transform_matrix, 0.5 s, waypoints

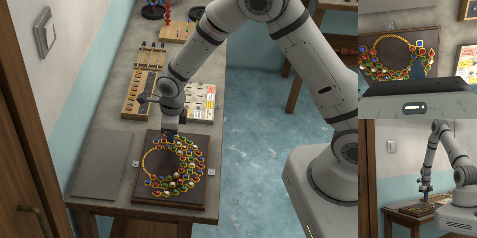R 455 -280 63, 0 0 -100, -27 -96 0, 0. Base. Camera 597 565 995, -14 -70 -70, -99 16 3
matrix: 0.964 -0.266 -0.002 0.455 -0.266 -0.964 -0.004 -0.280 0.000 0.004 -1.000 0.063; gripper: 0.000
base: 0.000 0.000 0.000

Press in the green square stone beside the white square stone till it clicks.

matrix: 0.964 -0.265 0.000 0.483 -0.265 -0.964 0.003 -0.178 -0.001 -0.003 -1.000 0.097; gripper: 0.040
